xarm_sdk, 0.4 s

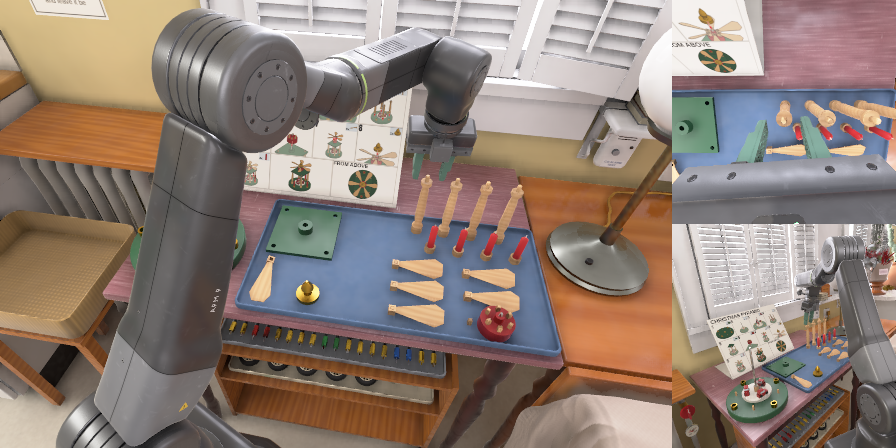R 680 -101 172, 18 10 -98, 47 -88 0, 40. Base. Camera 61 -282 643, 60 38 -70, 54 -84 1
arm.set_servo_cartesian([680.4, -101.3, 172.2, -180.0, -11.9, 28.1])
arm.set_gripper_position(307)
base.move(0.0, 0.0, 0.0)

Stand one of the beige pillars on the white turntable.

arm.set_servo_cartesian([686.1, -98.3, 142.0, -180.0, -11.9, 28.1])
base.move(-0.1, 0.2, 0.0)
